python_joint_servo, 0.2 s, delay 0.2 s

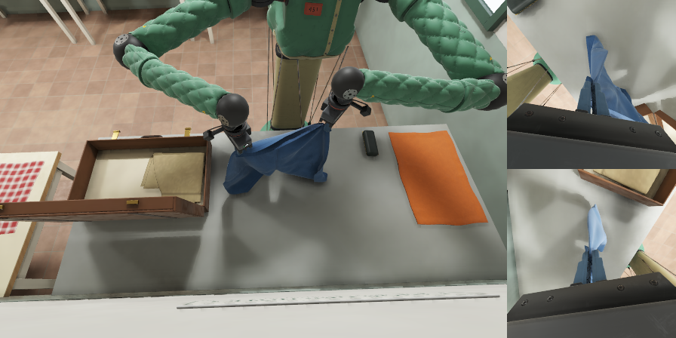R joints 71 63 -68 118 84 -98 111, 678 -339 1185, 0 0 -100, -85 -53 0, 5. L joints 78 30 -78 122 83 -101 140, 593 -16 1185, 0 0 -100, 76 -65 0, 5. Torso joints 858. Base. Camera 1096 -283 1894, -44 -1 -90, 2 100 -2
right.servo_j([1.240, 1.097, -1.186, 2.055, 1.472, -1.712, 1.939])
right.gripper.move(0.005)
left.servo_j([1.354, 0.516, -1.358, 2.128, 1.454, -1.759, 2.438])
left.gripper.move(0.005)
torso.move(0.858)
base.move(0.000, 0.000, 0.000)

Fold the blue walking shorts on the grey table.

right.servo_j([1.314, 1.052, -1.167, 1.951, 1.504, -1.783, 1.716])
right.gripper.move(0.000)
left.servo_j([1.466, 0.448, -1.379, 2.142, 1.567, -1.744, 2.601])
left.gripper.move(0.000)
